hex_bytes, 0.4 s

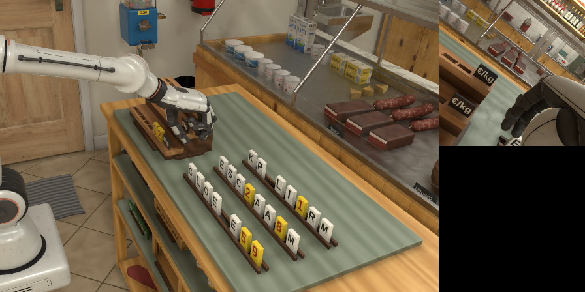R -35 649 1158, 19 98 10, 87 -22 45, 24, tips 21 44 177, 34 89 178, 9 90 178, -14 57 94, -30 55 84. Base. Camera 784, 3 51 86, 100 -6 0

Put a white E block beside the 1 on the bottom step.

57BAB69E17DD81D7DFD23800800800800800800800800800800800800800800800800800800
